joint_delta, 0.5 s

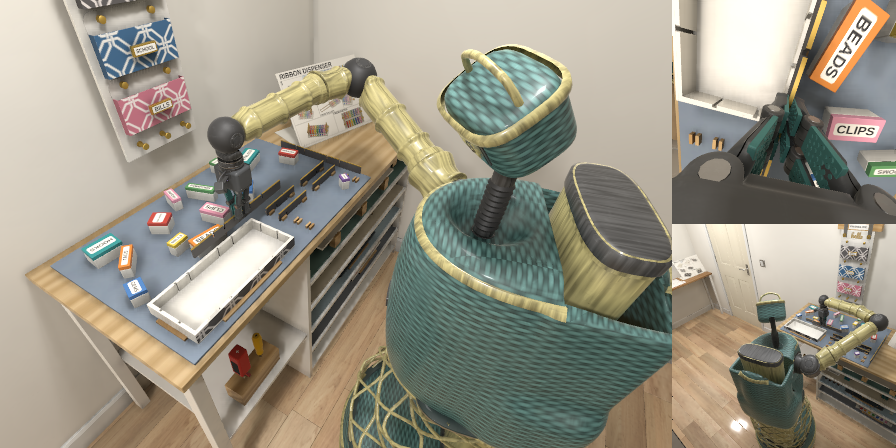R joints 118 44 73 114 110 86 -9, 652 -139 108, 0 0 -100, 97 -26 0, 3. Torso joints 437. Base. Camera 194 574 768, 18 -73 -66, -96 -27 3

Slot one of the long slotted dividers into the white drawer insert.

R485367518455518465580497 B500500500
